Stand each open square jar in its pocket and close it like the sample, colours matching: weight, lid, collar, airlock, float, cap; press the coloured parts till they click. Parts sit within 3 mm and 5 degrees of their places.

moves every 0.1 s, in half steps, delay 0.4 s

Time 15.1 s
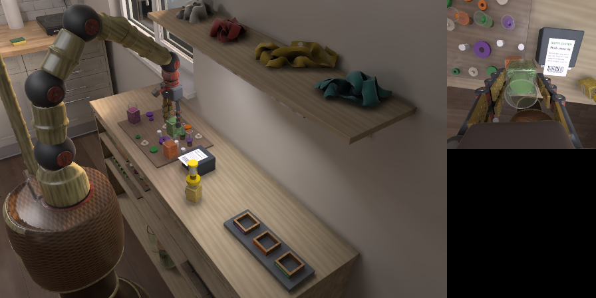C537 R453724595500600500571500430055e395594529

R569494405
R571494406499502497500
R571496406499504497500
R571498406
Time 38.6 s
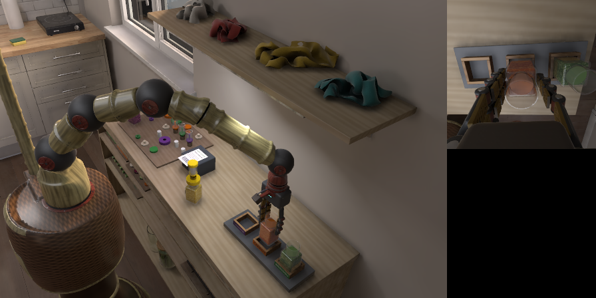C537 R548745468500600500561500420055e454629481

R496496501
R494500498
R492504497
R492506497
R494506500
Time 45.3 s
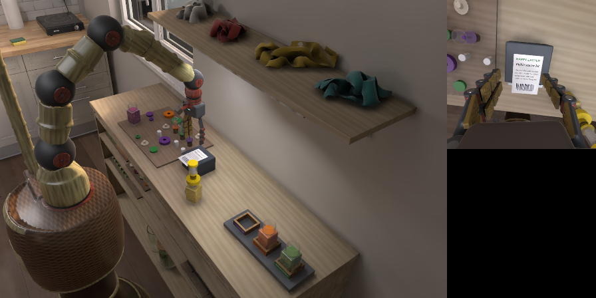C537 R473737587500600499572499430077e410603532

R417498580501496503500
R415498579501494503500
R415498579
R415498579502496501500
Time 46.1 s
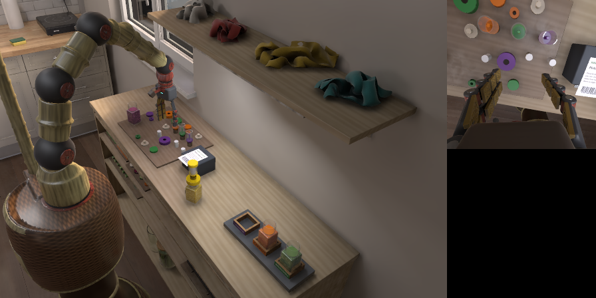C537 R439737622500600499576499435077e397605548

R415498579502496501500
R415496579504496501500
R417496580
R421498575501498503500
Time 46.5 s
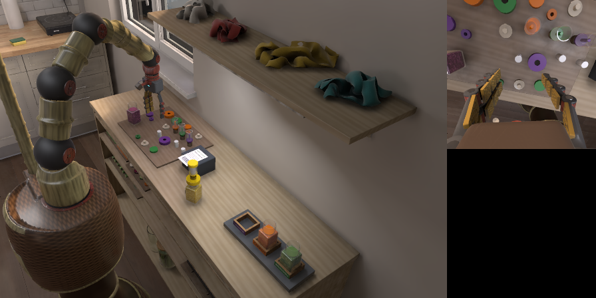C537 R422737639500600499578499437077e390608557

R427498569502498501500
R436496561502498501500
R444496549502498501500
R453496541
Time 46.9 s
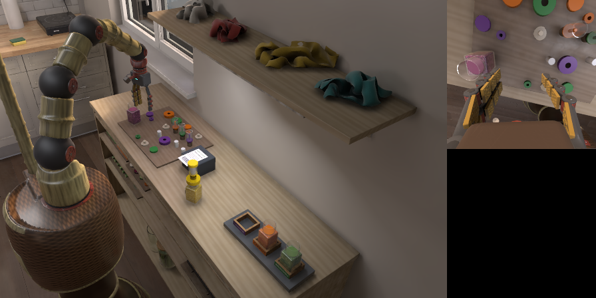C537 R405738656500600499579499439077e384614566

R462496532
R474496523
R482494515
R489496507
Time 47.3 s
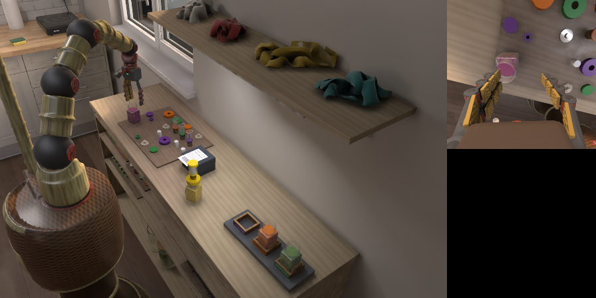C537 R392738668500600499580499440077e378620574

R496496501
hold
hold
hold
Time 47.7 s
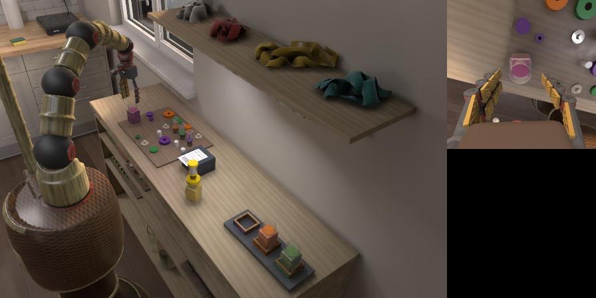C537 R387738673500600500580500440077e375623578

hold
R502496494
R503496492
hold
hold
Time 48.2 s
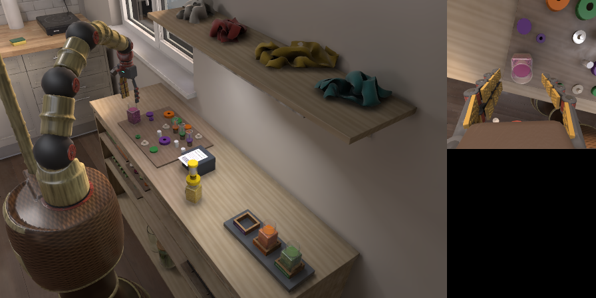C537 R386738674500600500580500440077e375623578

hold
R498508499
R500522500500502500500
R501542498500504500500
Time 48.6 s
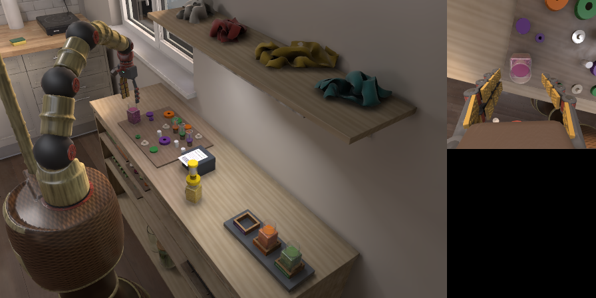C537 R387738673500600500580500440077e375623578

R501552498500504500500
R499556497500504500500
R499548497
R499540496
R499532496502500501464
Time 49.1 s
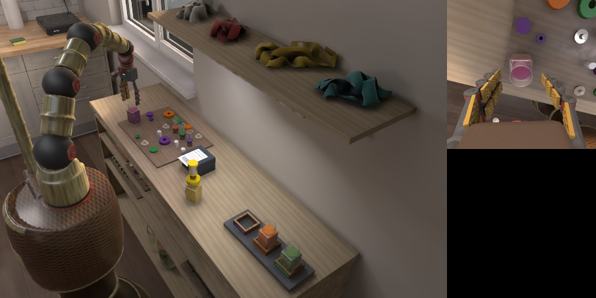C537 R387743674500600500579500439077e375625580

R501520498
R501510496
R499502496
hold
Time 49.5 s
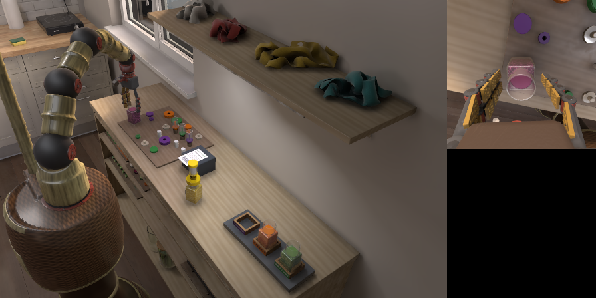C537 R387754674500600499578500438077e376631583

R499496497
hold
hold
hold
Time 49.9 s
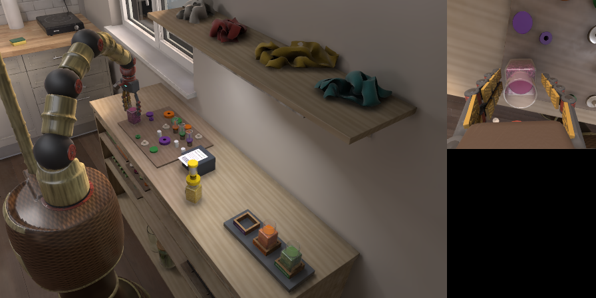C537 R387757674500600500578500438073e376632584

hold
R501482496
R501464496
R504440493
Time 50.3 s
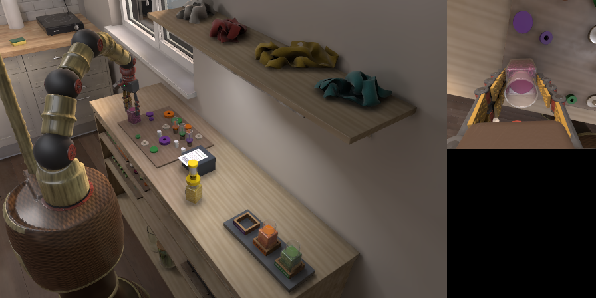C537 R387757674500600500578500438056e376632584

R509428486
R515428480
R523436476500502500500
R529446470
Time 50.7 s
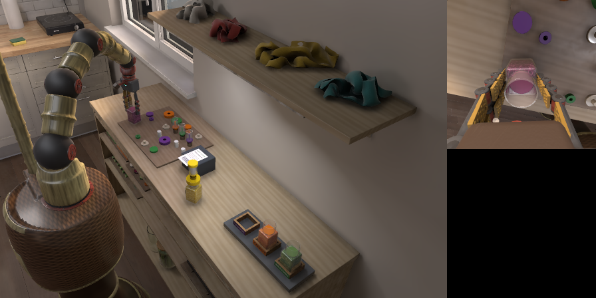C537 R387755674500600500578500438056e376631583

R537452466
R544458456498502499500
R551464447
R559472442500502500500
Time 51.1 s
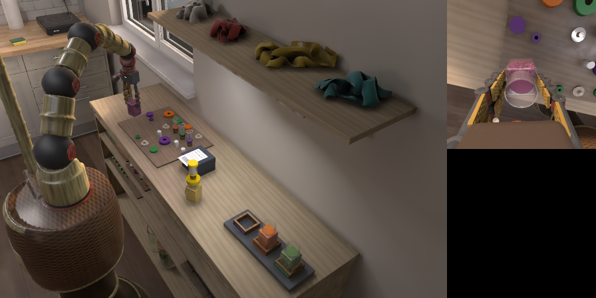C537 R390742670500600500578501437056e377623577

R563478437500502500500
R571486431
R575492426499502497500
R580494423501504498500
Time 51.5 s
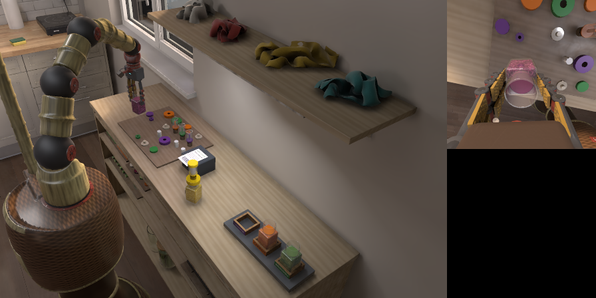C537 R399735662500600500577500436056e380616570

R581494419500504500500
R584494416498504499500
R586496417498504499500
R586496417
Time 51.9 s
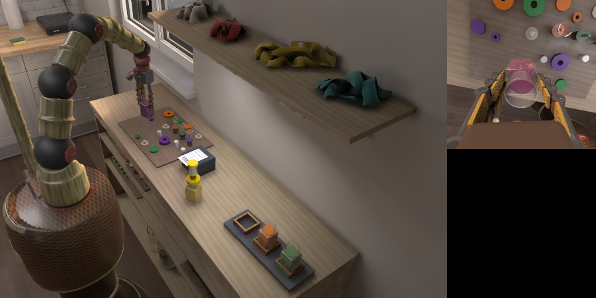C537 R413733649500600500576500435056e386610561

R584496416500504500500
R584494416499504497500
R584494416499504497500
R583496414498504499500
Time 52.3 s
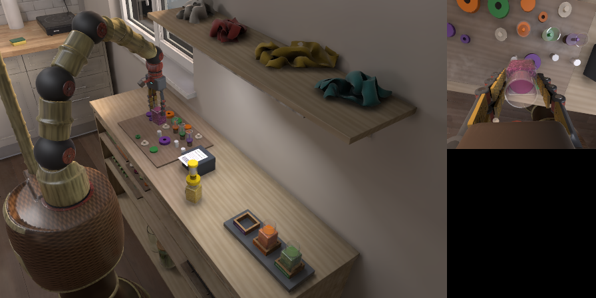C537 R430733633500600500574500433056e392606552

R581496413500504500500
R580496411500504500500
R578494410499504497500
R575494407499506497500
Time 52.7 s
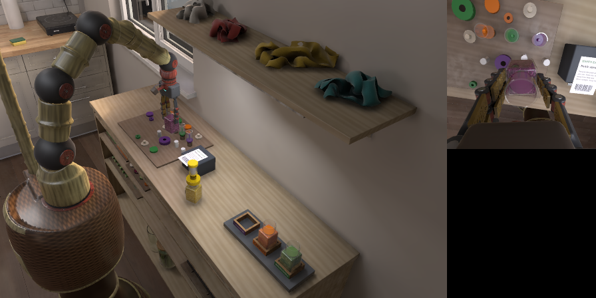C537 R447733617500600500573500431056e399603544

R573496406
R570496403498504499500
R568496402498504499500
R566496402498504499500
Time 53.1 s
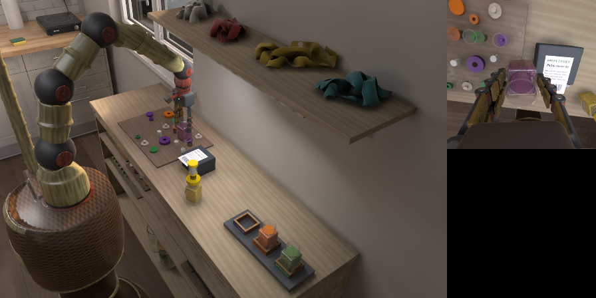C537 R464733599499600500571501429056e405602536

R565496399501504498500
R561494398501504498500
R560494395498504499500
R560494395498504499500
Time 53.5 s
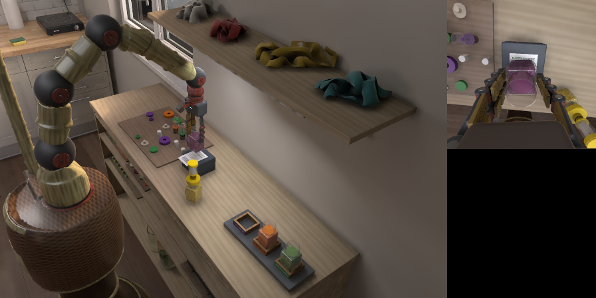C537 R478733580499600500569501427056e411602528

R559496397498504499500
R557498397499504497500
R555496396499504497500
R557496397498504499500
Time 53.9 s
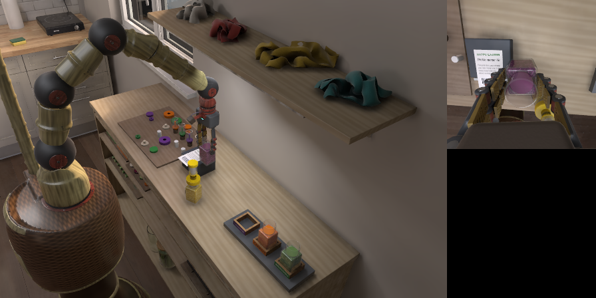C537 R491733560499600501567501425056e416602520

R557494397498504499500
R557496399
R557496399499502497500
R554498400498504499500
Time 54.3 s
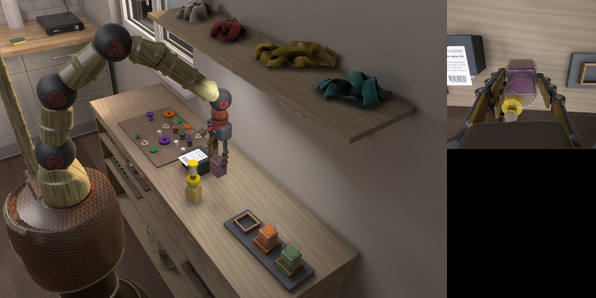C537 R503734539500600501565501424056e421603512

R553502404
R548508413
R542514423501502498500
R535518438
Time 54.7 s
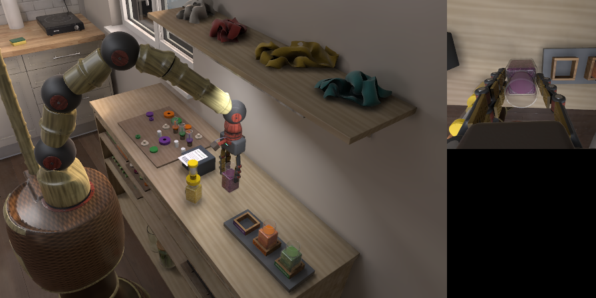C537 R515734518499600500563501422056e428606504

R527524450
R518528466
R509528478
R503520491
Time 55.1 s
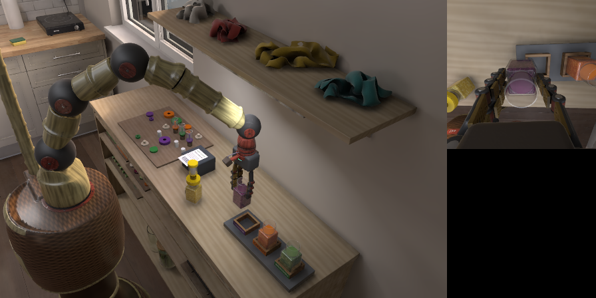C537 R525737500499600500562501421056e436611496

R499512496
hold
hold
R497494501
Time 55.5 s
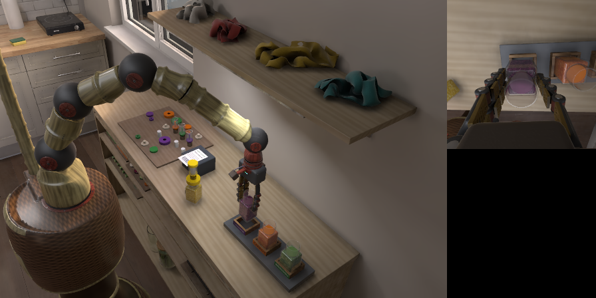C537 R530743492499600501561501421056e442616492

hold
hold
hold
hold
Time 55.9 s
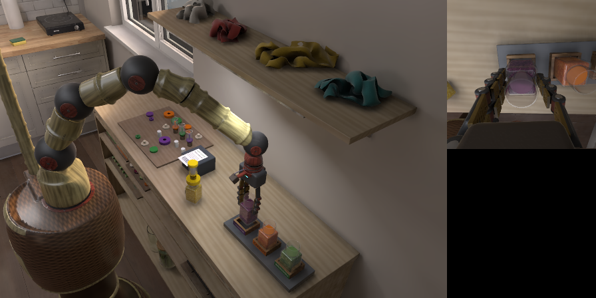C537 R530745491500600500561501421056e442617492

R495494503
R492494504
hold
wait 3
R497498497
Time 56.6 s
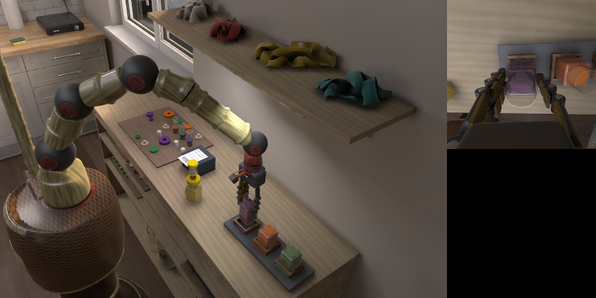C537 R530745492500600500561501421056e442617492

R493502496
R493506496
R495506496498498499500
R496506499
R496506501
R496506501
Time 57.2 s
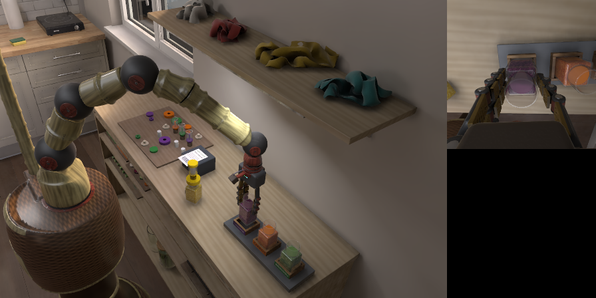C537 R530746491500600500561501421056e442617492

R497506501
R498506499
R498506499
R496506501
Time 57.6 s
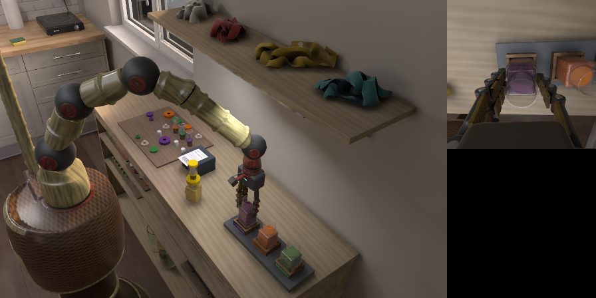C537 R529749491500600500562500422056e443618492

R496506501
R496506501
R498506499
R498506499
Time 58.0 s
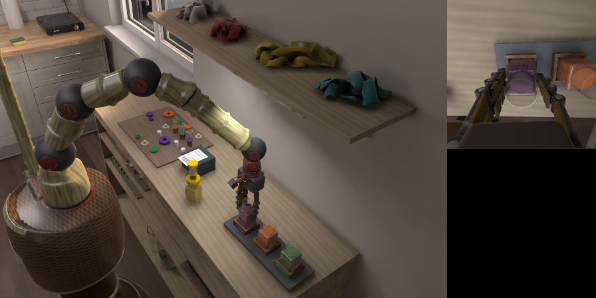C537 R530751491500600500562500421056e444619492

R497506501
R497506501
R496494501
hold
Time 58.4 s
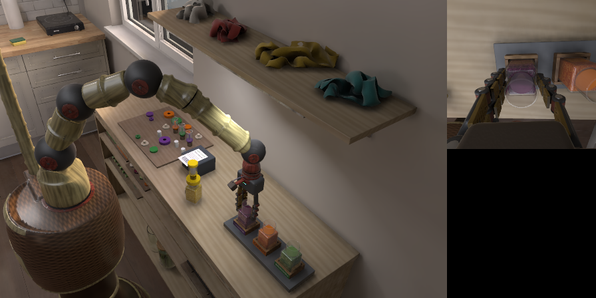C537 R529754491500600500562500421056e445621492

hold
hold
hold
hold
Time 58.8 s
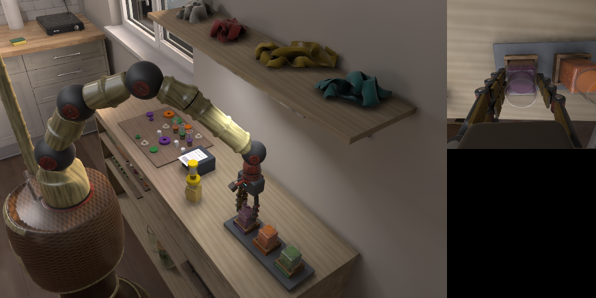C537 R529754491499600500562500422056e446621492

R497496501500500500513
hold
hold
hold
hold
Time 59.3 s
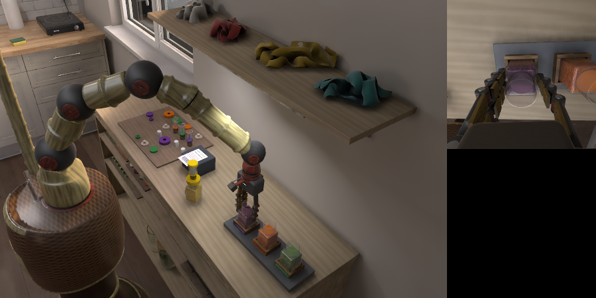C537 R529754491500600500562500421056e445621492

hold
hold
hold
R496494499
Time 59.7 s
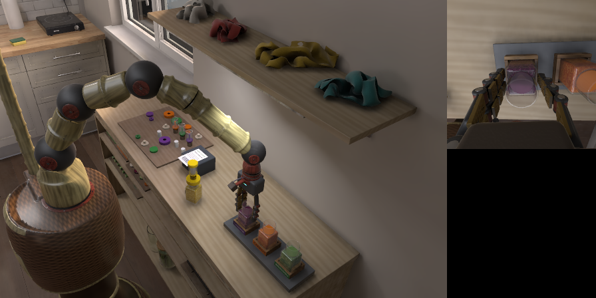C537 R529754491500600500562500422064e445621492

R496480499
R497462501
R497444501
R496438501
R496440499
R496450501500500500464
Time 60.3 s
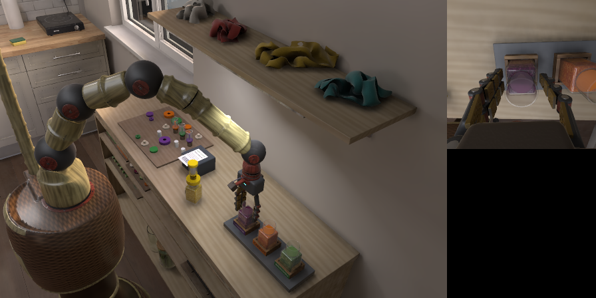C537 R529753491499600500562500422069e445621492

R495462509
R491474522
R483484545
R474488565
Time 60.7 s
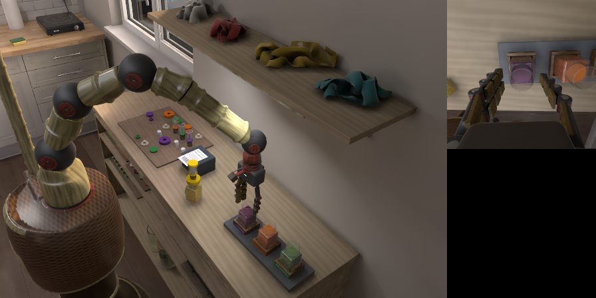C537 R529742491500600500562500422069e441615492

R465490587
R460492601
R460494609
R460496609502500501500
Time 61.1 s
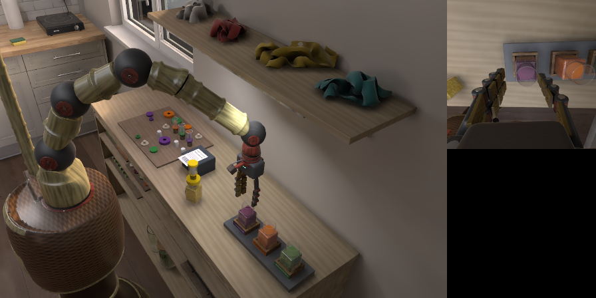C537 R528737495500600500562500421058e438612494

R457498610
R457500610
R457502610
R458502608
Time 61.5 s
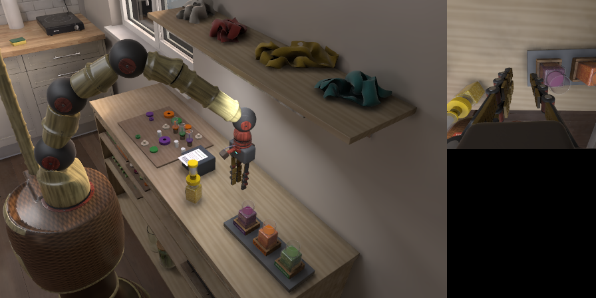C537 R521736514500600499562499421033e433609503

R458504608
R459506611
R459510611
R460512609502502501500
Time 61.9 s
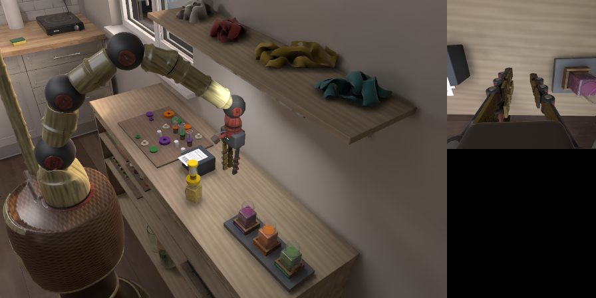C537 R513737536500600499562499421033e429608512

R459516606
R460516607
R460520607
R461522605
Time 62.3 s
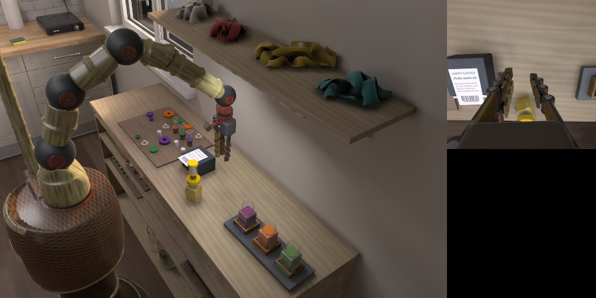C537 R505739559500600499562499421033e427609522

R461526605
R462528603
R460530603
R462530603
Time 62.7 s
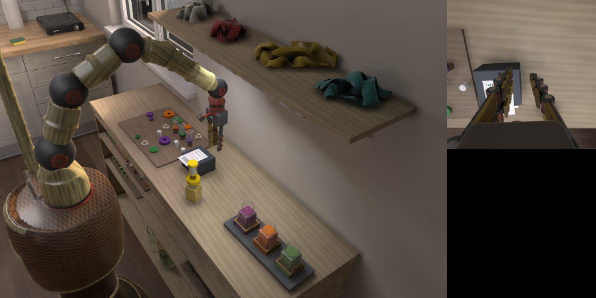C537 R497743581500600499561499421033e425613534

R462530601
R464528598
R466526590
R469524580
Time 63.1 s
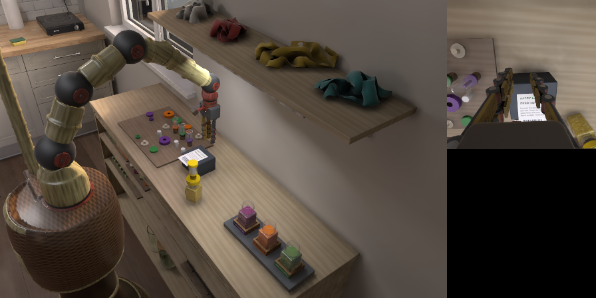C537 R490749603500600499561499421033e424619546

R476520568
R479514558
R483510545
R484510535
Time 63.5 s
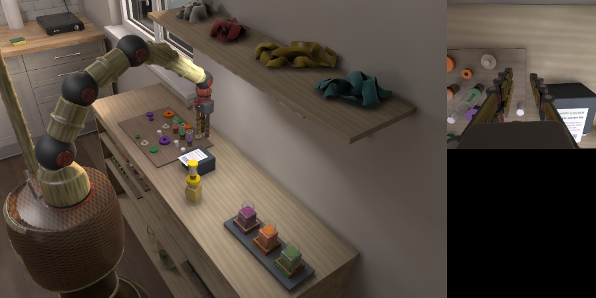C537 R482755623500600499561499421033e423628558

R490504524
R493502515
hold
hold
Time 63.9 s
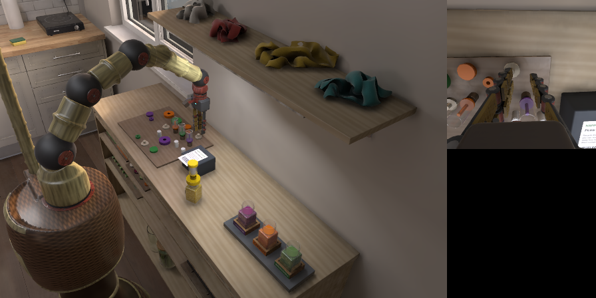C537 R478760636500600499561499421033e422634566

hold
hold
hold
R501496496
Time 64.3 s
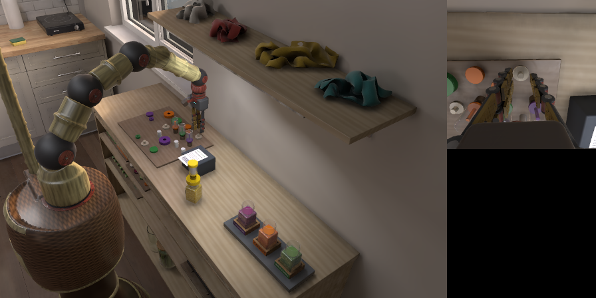C537 R476761641500600500561500421033e421637568

R502496494
hold
hold
R499496496
hold
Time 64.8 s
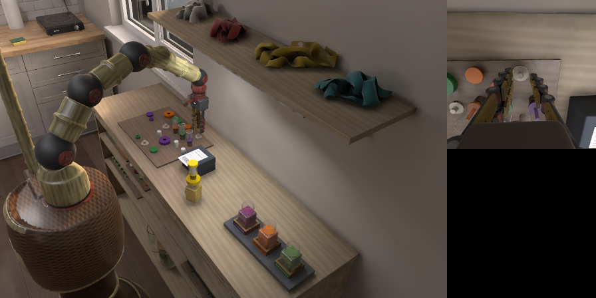C537 R477761640500600500561500421033e421637568

R499498497
R496506499
R492518497
R492528497
R494528498500502500475
R497522497
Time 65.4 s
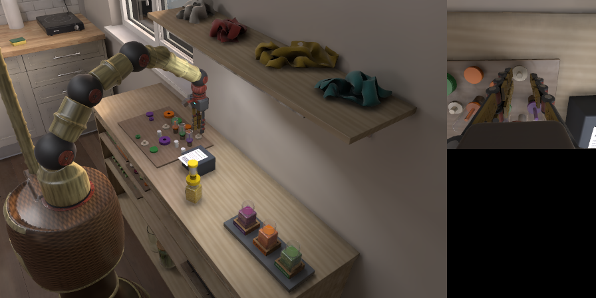C537 R477761640500600500561500421033e422637568

R499514496
hold
hold
R499496497
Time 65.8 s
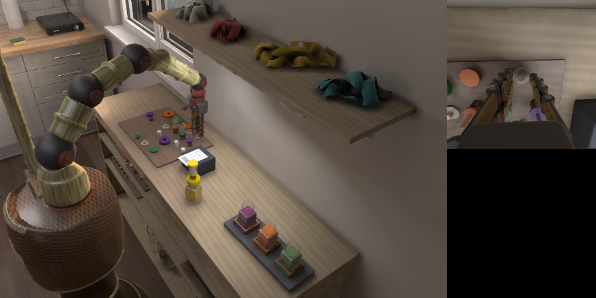C537 R476767640500600500561500420033e422639569

hold
hold
hold
hold
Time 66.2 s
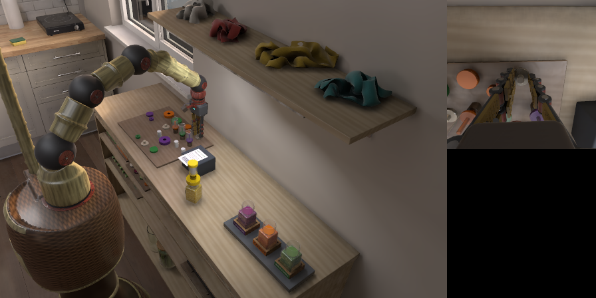C537 R476769640500600500561500420022e422640569

R500480494
R502464486
R513448468
R521446448
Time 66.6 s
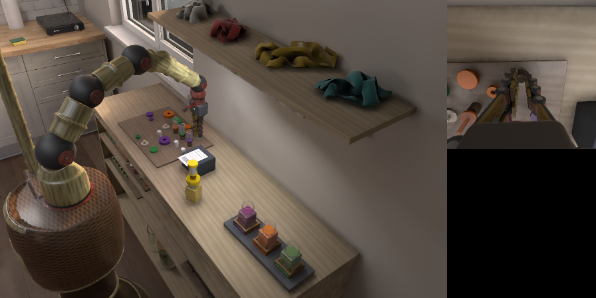C537 R476769640500600500561500420012e422640569

R533442427
R540442410
R544446399
R545452397
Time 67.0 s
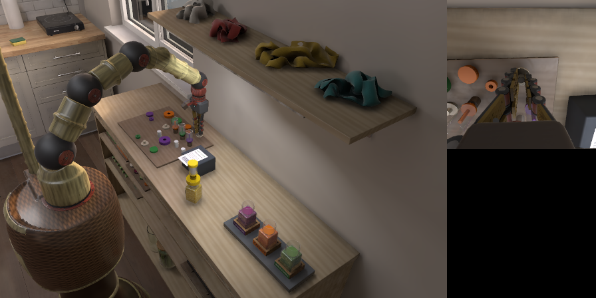C537 R477762636500600500560500420012e422636567

R543462402
R541468408
R538472411
R537474413
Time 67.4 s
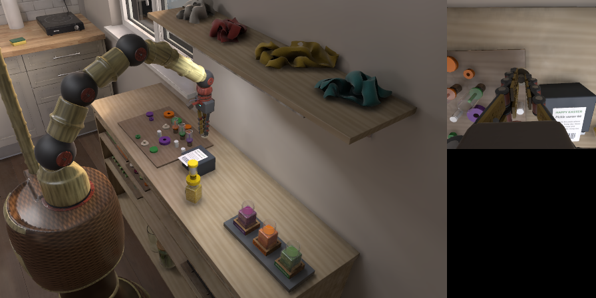C537 R485752618500600501560501420012e423625555

R536478417
R535480419
R535482421
R535482421
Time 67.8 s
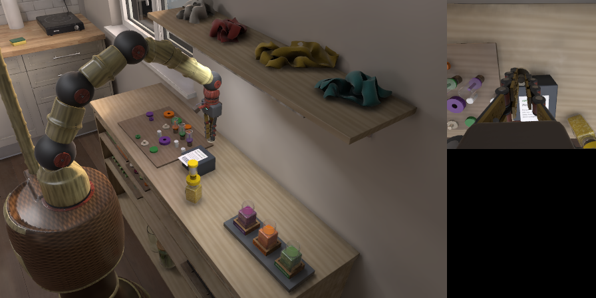C537 R493746600500600500561500420012e425619545

R535484419
R534488416
R538486411
R539486408
